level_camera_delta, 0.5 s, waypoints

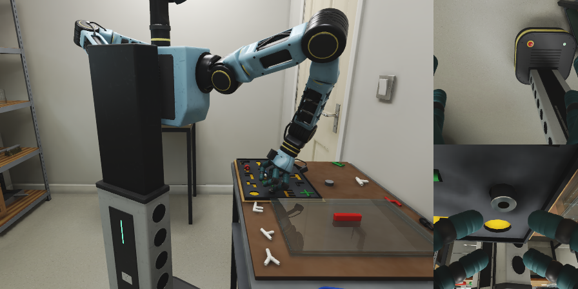R 162 387 806, -48 87 -7, 14 0 -99, 31, tips 19 -24 110, 19 24 109, -19 22 108, -19 -22 108. L -273 176 1340, 0 100 0, 86 0 -51, 112, tips 19 66 131, 19 -66 131, -19 -66 131, -19 66 131. Base. Camera 430, 0 29 96, 100 -1 0

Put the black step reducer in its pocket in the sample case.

R547458494501575504501t500500500i500500501m500501500r500499501 L500500500500500500500 B500500500
